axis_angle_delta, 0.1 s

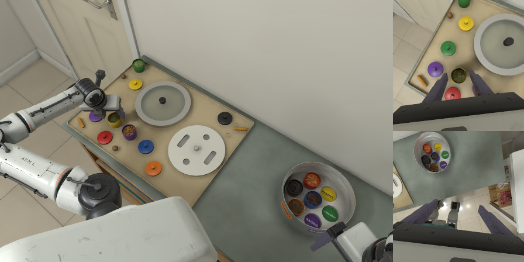R 416 -144 1155, 0 0 -100, 0 -100 0, 128. L 152 676 861, 15 28 -95, 88 -47 0, 68. Base. Camera 155 -80 1808, 22 48 -85, 89 -46 -3

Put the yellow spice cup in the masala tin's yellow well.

right position: 0.0 0.0 0.0
left position: 0.0 0.0 -0.5
base: 0.0 0.0 0.0
